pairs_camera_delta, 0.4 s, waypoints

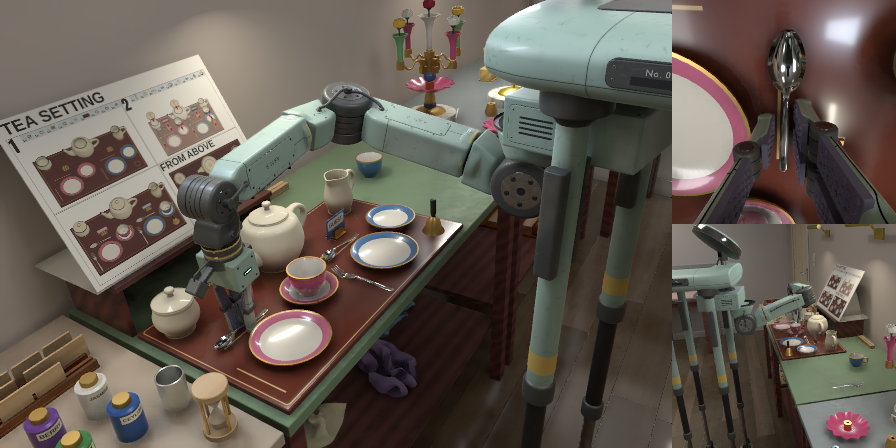R -159 166 992, 13 83 55, -83 -21 51, 16. Base. Camera 643, -9 -87 -49

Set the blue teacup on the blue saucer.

position x=+3 y=-48 z=-17 rotation rx=+0.0 ry=+0.1 rz=+0.1 grip=-1 | base forward=+0 left=+0 turn_left=+0.0
